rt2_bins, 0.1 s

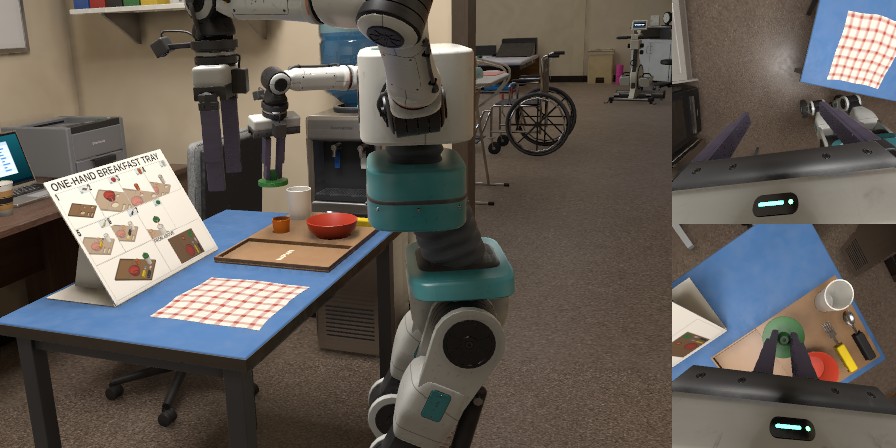R 395 -467 939, 12 -23 -97, -87 -49 0, 22. L 350 364 1108, 0 0 -100, 0 -100 0, 128. Base. Camera 114 1497 1331, 6 -96 -26, -100 -5 -4

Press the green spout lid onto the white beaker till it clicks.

0 128 128 128 128 128 128 255 128 128 128 128 128 128 0 128 128 123
